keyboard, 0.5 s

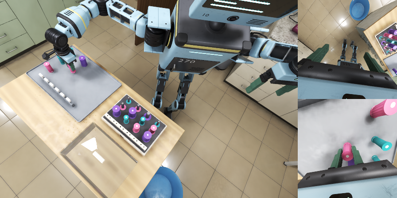R -361 755 579, 0 100 0, -78 0 62, 29. L 475 408 277, 0 100 0, -100 0 1, 110. Base. Camera 1692, 12 88 46, 99 -13 0

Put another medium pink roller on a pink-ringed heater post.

R> d16 r96 s12 x11
